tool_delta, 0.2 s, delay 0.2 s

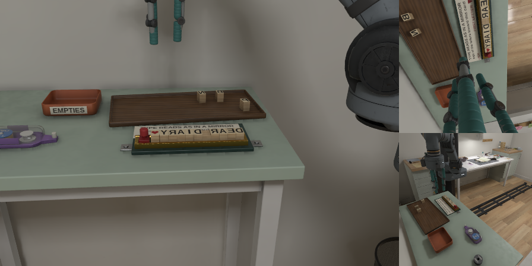R -70 146 740, -1 100 0, 59 0 -81, 44. Camera 342, 1 43 90, 100 -2 0

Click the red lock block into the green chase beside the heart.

done
